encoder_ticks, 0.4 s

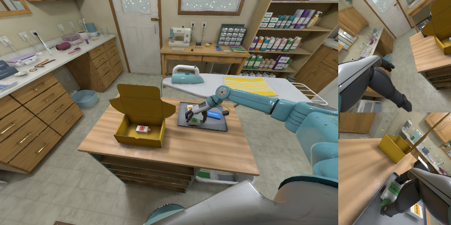R joints 56 62 -65 84 105 -54 -58, 482 -327 39, 0 0 -100, 43 91 0, 78, tips 16 2 125, 21 98 127, 4 93 125. L joints 23 75 9 127 73 -90 34, 409 387 286, 0 0 -100, -100 0 0, 96, tips 15 12 123, 21 -106 124, 4 -106 125. Torso joints 349. Base. Head -20 46. Camera 130 -28 556, 65 -24 -72, -34 -94 0
2680,2753,1311,3009,3239,1434,1387,78,16,2,125,21,98,127,4,93,125,2312,2905,2155,3496,2877,1021,2430,96,15,12,123,21,-106,124,4,-106,125,349,0,0,2048,1820,2572

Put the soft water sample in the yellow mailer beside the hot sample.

2716,2781,1330,3052,3236,1389,1434,63,16,25,125,20,87,129,4,83,125,2313,2906,2153,3496,2877,1021,2431,96,15,12,123,21,-106,124,4,-106,125,349,0,0,2048,1821,2572
